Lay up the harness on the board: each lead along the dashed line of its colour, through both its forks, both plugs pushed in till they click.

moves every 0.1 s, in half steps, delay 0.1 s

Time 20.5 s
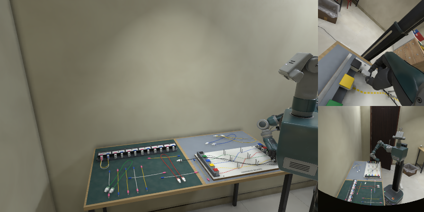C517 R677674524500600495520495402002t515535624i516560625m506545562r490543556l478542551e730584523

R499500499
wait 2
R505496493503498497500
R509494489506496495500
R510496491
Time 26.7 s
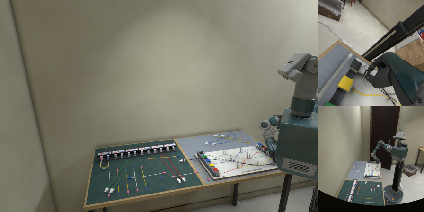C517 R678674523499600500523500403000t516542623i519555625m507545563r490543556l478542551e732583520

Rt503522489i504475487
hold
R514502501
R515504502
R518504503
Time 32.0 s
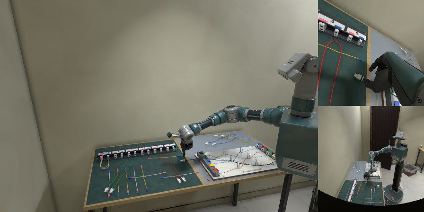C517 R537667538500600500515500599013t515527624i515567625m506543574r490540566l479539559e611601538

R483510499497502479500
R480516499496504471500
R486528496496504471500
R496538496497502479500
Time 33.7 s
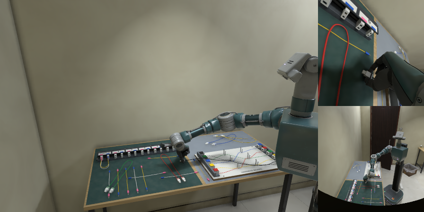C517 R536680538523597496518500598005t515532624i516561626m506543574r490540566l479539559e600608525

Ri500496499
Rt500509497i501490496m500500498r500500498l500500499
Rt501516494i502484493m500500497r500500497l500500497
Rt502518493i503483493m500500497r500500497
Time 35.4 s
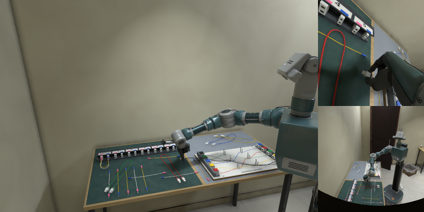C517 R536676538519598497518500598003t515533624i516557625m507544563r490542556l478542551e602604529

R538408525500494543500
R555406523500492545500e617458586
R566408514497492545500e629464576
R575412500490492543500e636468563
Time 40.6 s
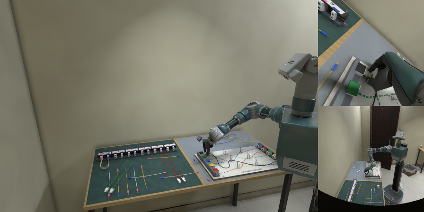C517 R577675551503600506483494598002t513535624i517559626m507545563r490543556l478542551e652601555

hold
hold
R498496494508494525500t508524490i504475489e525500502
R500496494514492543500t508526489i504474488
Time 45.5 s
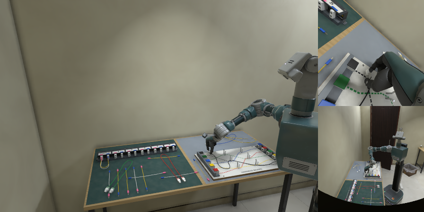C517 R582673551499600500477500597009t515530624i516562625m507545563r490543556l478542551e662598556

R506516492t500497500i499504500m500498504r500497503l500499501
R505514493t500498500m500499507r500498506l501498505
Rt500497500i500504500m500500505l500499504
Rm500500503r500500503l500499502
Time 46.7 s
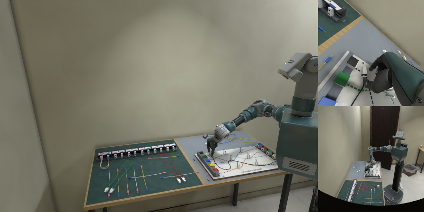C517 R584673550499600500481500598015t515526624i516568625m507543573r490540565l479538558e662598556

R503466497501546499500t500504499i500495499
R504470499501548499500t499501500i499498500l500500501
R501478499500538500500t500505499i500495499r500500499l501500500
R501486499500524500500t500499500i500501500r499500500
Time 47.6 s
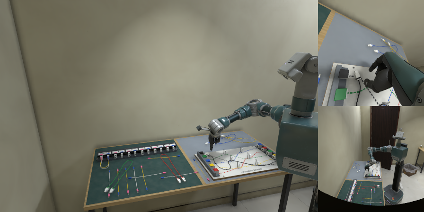C517 R584664551499600500521500598012t515527624i515566625m507543574r490540566l479539559e655598556

R500498497500504500500t500502500
R500500497500508500500t501508498i501494499m500500499r500500499l500500499
R497502497500516500500t500503500i500499500m499500500r501500500l500500501
R497504497500526500500t500507498i500494498m500500499r500500499l500500499
R496504498500532500500t499496501i499502501m500500501r500500501l500500501e472504495
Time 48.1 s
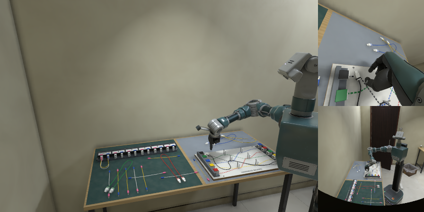C517 R584664551499600500525500597006t516532624i516563625m507543574r490540565l479539559e653598555

R496506498500536500500
R493504498501538499500
R495506497501540499500
R495506497500540500500e475510493
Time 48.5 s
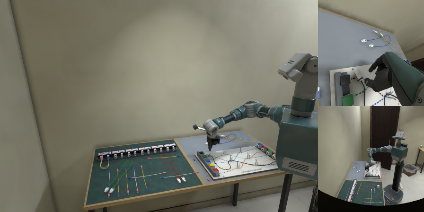C517 R583665551499600500546501589009t515530624i515564625m507543574r490540566l479539560e647600554

R495506497500538500500e473498494
R496506498500538500500e472486495
R495506497500538500500e468486494
R496516498500532500500
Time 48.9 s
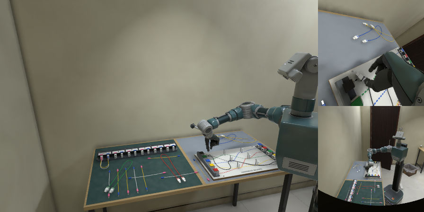C517 R582667551499600500571500570010t515529624i515565626m507543574r490540566l479539560e641600553

R496530498500522500500
R499540499500512500500
R500538497e489514494
R502530496
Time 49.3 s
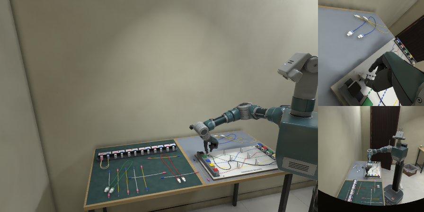C517 R581673551499600500582501557010t515529624i515565626m507543574r490540566l479539560e637602551

R500520497
R500510497
hold
R500502497t500504500i500497500
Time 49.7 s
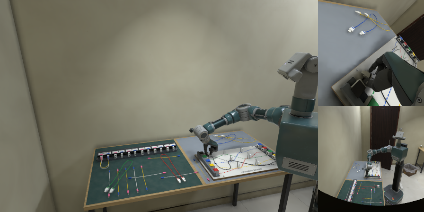C517 R581677551499600500582500557010t515529624i515565626m507543574r490540566l479539560e637603551

Rt500506500i500494500
Ri501494500
R500504497t500505500i501493500
Rt500505500i501492499
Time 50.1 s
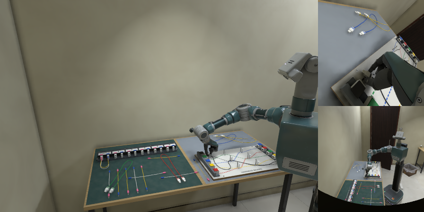C517 R581677551500600500582500557004t515534625i515563626m506543574r490540566l479539560e637603551

Rt500505498i501492497r500500499l500500499
Rt501511496i502486495m500500497r500500497l500500497
Rt502518493i503480492l501500497
Rt503519493i504480492m500500497r500500497l501501497
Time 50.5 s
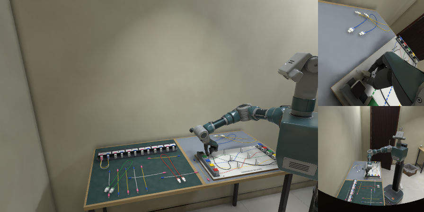C517 R582677551500600500582500557002t515535624i515560626m507543574r490540565l478539559e637603551

Rt502518493i504479492m500500497r500500497l501501497
Rm500500497r500500497
Rm500500497r500500497l500500498
Rm500500497r500501497l500500498
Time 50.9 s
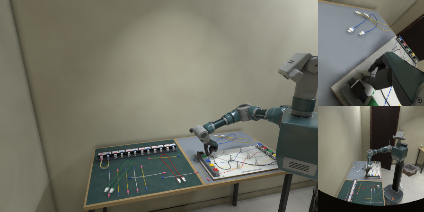C517 R581677551500600500582500557001t515536624i517560626m507543570r490540562l479540555e636603551

hold
Rt503518493i502480492m500500497r500501498l500501498
hold
R500502497500494500500
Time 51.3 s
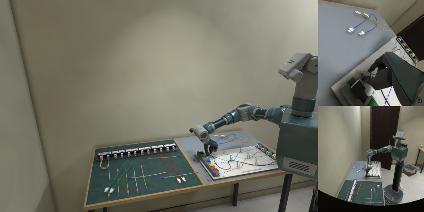C517 R581677551500600500582500557001t514536624i517560626m507543566r490541558l479540553e636603551

R499498496500486500500t504518494m500501498r500501499l500501499
R499490496500472500500
R500480497501454499500
R501476499503440497500m500501499r499501499
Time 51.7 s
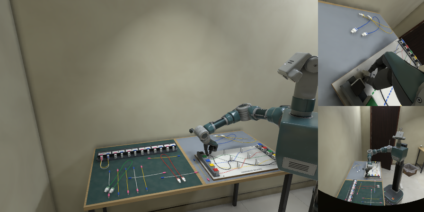C517 R581677551500600500579500562001t515536624i516560626m507544564r490542557l478542551e637603551

R501482499503432497500e528470513
R500492497503430497500e530470513
R499498499504430499500
R500502497504432499500
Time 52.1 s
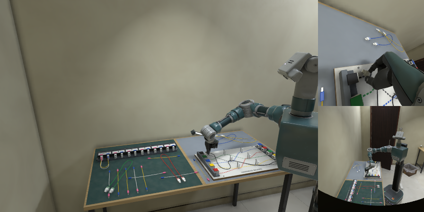C517 R581673551501600503541497591002t516535624i516560626m507545563r490542556l478542551e643597554

R500502497503434500500
R500502497503444500500
R500500497503460500500
R500500497503476500500
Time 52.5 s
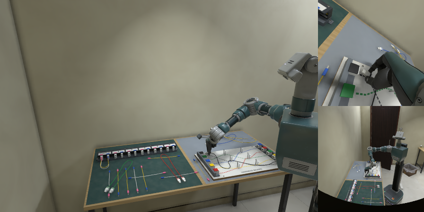C517 R581674551500600505497495600002t516535624i516560626m507545563r490542556l478542551e651595556

Rt501519493
hold
hold
hold
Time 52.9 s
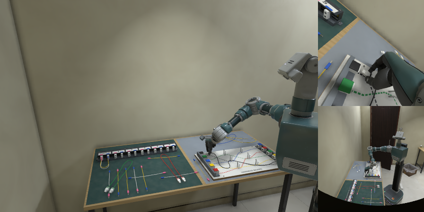C517 R581674551499600507486493599002t516536624i516560626m507545563r490542556l478542551e654594556

R496498498497488500500e507488502
R492498497494476500500
R489496496494480500500
R493498495
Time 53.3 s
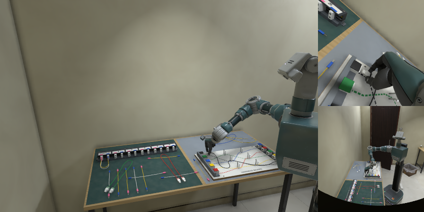C517 R580674551499600505479495598002t515536624i516560626m507545563r490542556l478542551e655593556

R490498495500498500500
R490500495
R490500495500504500500
R490498495500506500500
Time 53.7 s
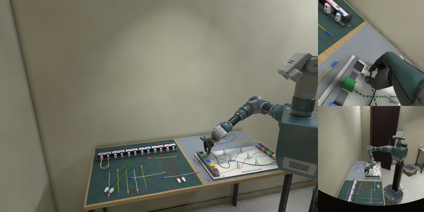C517 R578674551499600503475496597002t515536624i516560626m507545563r490542556l478542551e654593556

R490498495500508500500
hold
R495498494500504500500
hold
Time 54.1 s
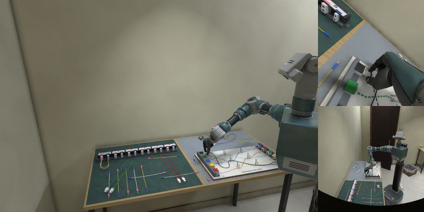C517 R577674551500600503479497598002t513536624i516560626m507545563r490542556l478542551e652593556

hold
R496498496
Rt505518494
R495498494501502504500
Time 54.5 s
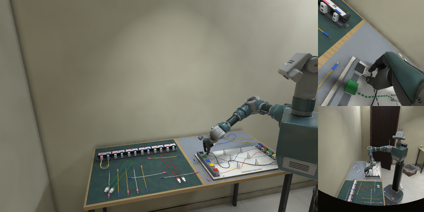C517 R577674551500600503480497598002t513536624i516560626m507545563r490542556l478542551e651593556

R496498493505506509500
R493498493505508509500
R489498491t506518493
R488498492
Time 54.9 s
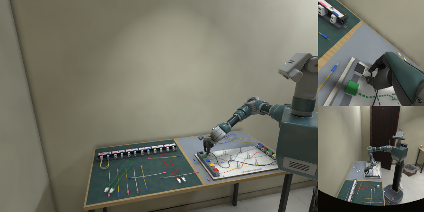C517 R577674550497600506484494599002t513536624i516560626m507545563r490542556l478542551e651594556

R491498492
R491498492
Rt508518494
hold
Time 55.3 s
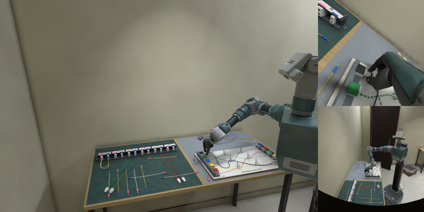C517 R576674550497600506485494599002t512536624i515560626m507545563r490542556l478542551e650594555

hold
R495498494498504507500t509525489i505474488
R496498496498510510500t509527488i505472487r500501500
R495498494t510527488
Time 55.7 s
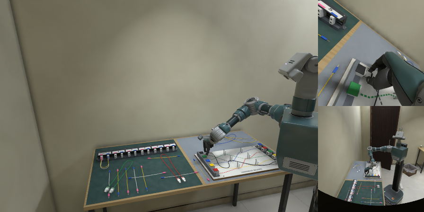C517 R576674550495600505487494599001t512536624i516560626m507545563r490542556l478542551e650595555

R492498494i505472487
R489496494
Rt508520492i503478491
R496498496499498501500t503507498i502492498
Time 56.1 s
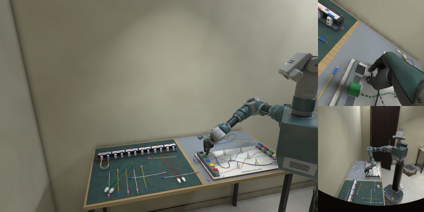C517 R576674550493600505490494599001t512537624i516560626m507545563r490543556l478542551e650595555

R501498499499496501500t501500500i501501500
R507500499497494500500t500499500i501501500
R511500501497492497500t500498500i500501500
R524502506495486491500t500498500i500501500
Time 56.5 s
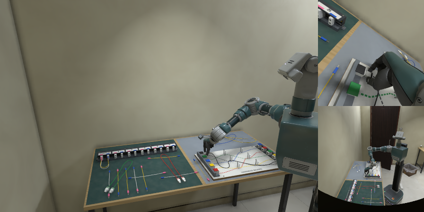C517 R576674550494600504487496599004t512535624i516563626m507545563r490543556l478542551e652595556

R534502508494482490500
R527502506495486491500
Rt501499500m500499502r500499502l500499501e510490502
Rt502499500i499499499m500499506r500498503l501498503
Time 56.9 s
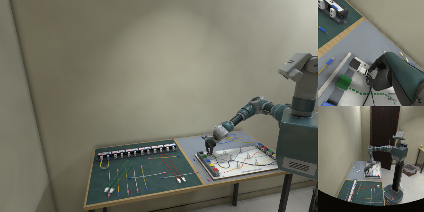C517 R582675551499600500478500598006t512533624i516563626m507545563r490543556l478542551e658593556

Rt503502500i500495499m499499511r500497509l501497508
R500498497t502504501i500494500
Ri500495500
Rt500504500i500495500
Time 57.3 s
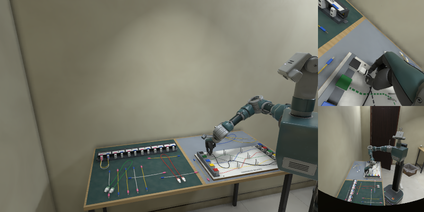C517 R582675551500600500477500597001t515535625i516559626m506544573r490540565l479539559e658592556

Rt500506500i500494500
Ri501494500
Rt500505500i501493499
Rt500508499i501493498
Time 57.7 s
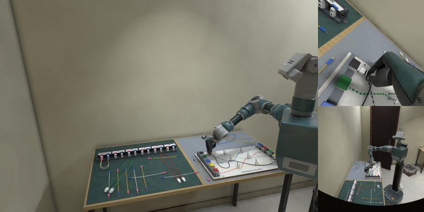C517 R582675551500600500477500597000t515539625i516554626m506544574r490540566l479539559e658592556

R497500497i500496499
Rt501509497i502490497
R496498496t502519492i504479492m501500497r500501498l500501498
R492496494t504529486i506469485r500500497l501500497
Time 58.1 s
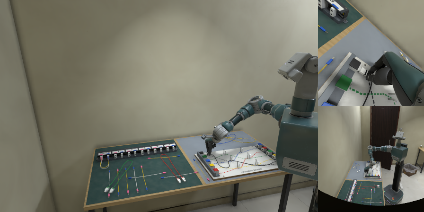C517 R582675552500600500478500597000t515540626i516554626m506544574r490540565l479539559e658592556

R485494492t504531485i507468484m500500497r500500497l501501497
R482494492i506469484m500500497r500500497l501501497
R481492490t505529486m500500497r500500497
R478494487t506530486m500500497r500500497l500500498
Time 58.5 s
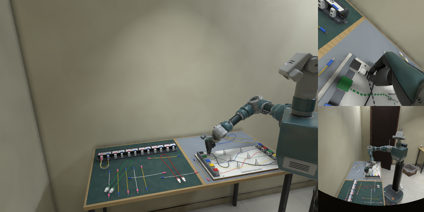C517 R581675552500600500478500598000t513542624i517549625m506544569r490540561l479540555e656593556

R475494487m500500497r500501497l500500498
Rt506530486m500500497l500501498
Ri506471484m500500497r500501498l500501498
Rm500500497r500501498
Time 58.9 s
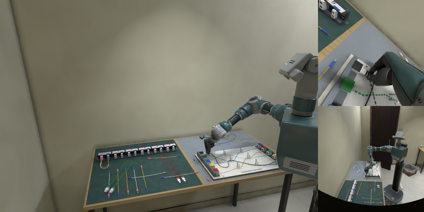C517 R579674551501600500479500598000t512543624i517550625m506544565r490541558l478541553e654593556

Rm500501498l500501499
R484496491r500501499l500501499
Rr500501499
R479494489
hold
R477494489
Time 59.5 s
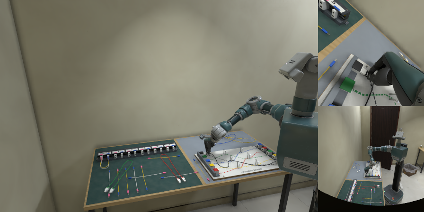C517 R579674551501600500479500598000t512543624i517551625m506545563r490542556l478542551e654593556

R481496490t506525489i505474487l500500501
R492498494t505509496i502490495m500499505r500500503
R497500497t504491499i499508499m500498508r500498508l501499504
R503500500t504484500i499515500m500500506l501498505
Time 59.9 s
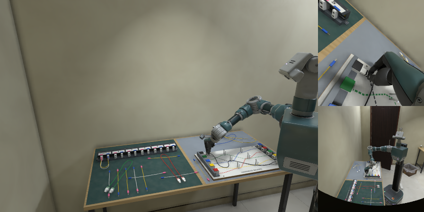C517 R579674551501600500478500598000t512543624i517552625m506544566r490542558l478542552e654593556

R503500500t503482501i498517500m500500506r500499503
Rt501490501i499514500m500499503r500500502
R504494499t500497500i499505500m500500503r500500502l500500502
R504484499i500499500
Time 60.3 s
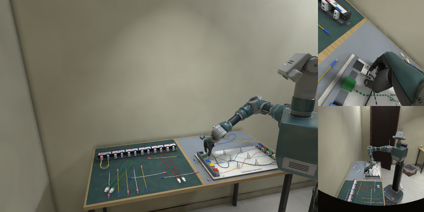C517 R579675551500600500477500597015t516527624i515569625m507543573r490541564l479540557e655593556

R500464494500494500500i500497501r500500502l500500502
R492442488500486500500e517470504
R479422473500472500500i500498500e514460504
R464416457501454501500l500499501e508462503
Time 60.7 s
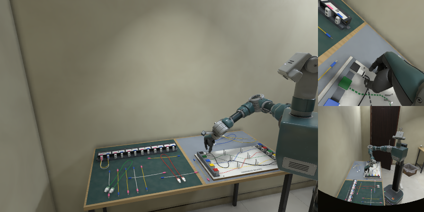C517 R579666550499600500471500596014t515527624i515567626m507544574r490540566l478540559e658590557

R451426439500440500500e500466500
R441442427500434500500
R431464417500432500500l501500500
R425486406500432500500e447492494
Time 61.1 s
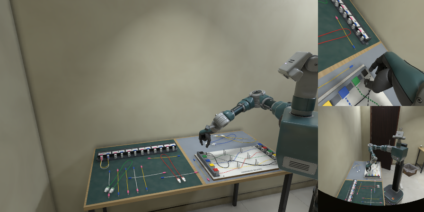C517 R570653540500600500440500580013t515527624i515566625m507544574r490540566l478539560e657583557

R421498402499432501500e434496489
R418504399499432501500e424498484
R420506400500434503500e426496483
R422512403500434503500
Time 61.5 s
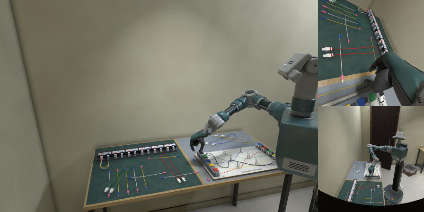C517 R552652519500600500407500538013t515527624i515566625m507544574r490540566l479539560e644582555

R429522414500436500500
R435534421500436500500
R446544433499440501500e438512472
R455556443499444501500e442516471
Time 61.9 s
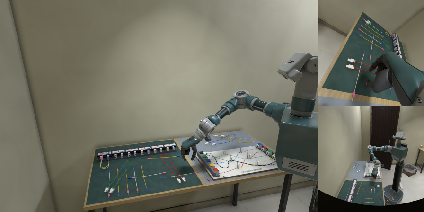C517 R538657502500600501400500493013t515527624i515566625m507544574r490540566l479539560e628582550

R466552458499454501500e451514474
R478542472499468501500e464514481
R490522485500482503500
R498512494
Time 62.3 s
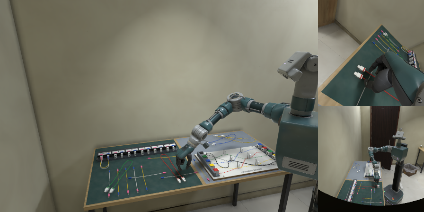C517 R531667494500600500406500465013t515527624i515566625m507544574r490540566l479539560e618584545

hold
hold
hold
R502508496
R502518493501502499500
